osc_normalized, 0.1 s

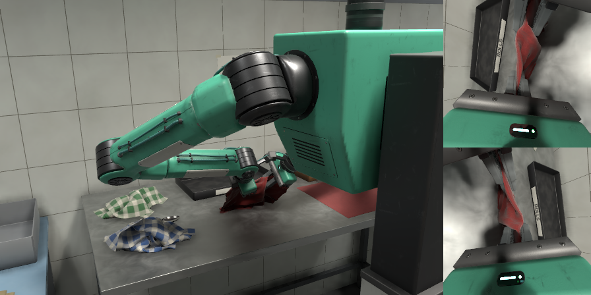R 504 -72 84, 64 34 -69, 75 -6 66, 15. L 507 12 83, 63 -35 -70, -74 2 -67, 6. Base. Camera -508 642 567, 85 -46 -27, -48 -87 -3

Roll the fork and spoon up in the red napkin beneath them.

[-0.046, 0.000, -0.039, 0.000, 0.000, 0.000, 0.82, -0.043, 0.006, -0.039, 0.000, 0.000, 0.000, 0.90, 0.000, 0.000, 0.000]
